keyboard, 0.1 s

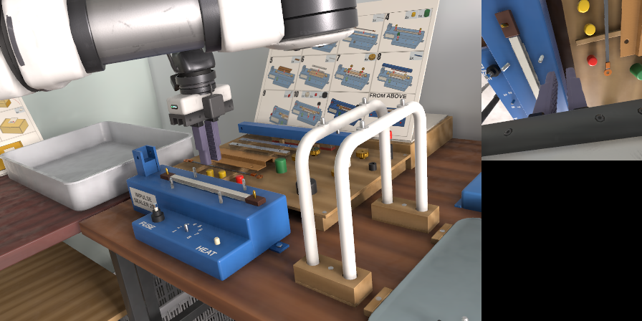R -96 255 770, 0 100 -1, 71 1 71, 14. Base. Camera 328, -5 33 94, 99 15 0

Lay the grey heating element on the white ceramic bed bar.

> d3 w24
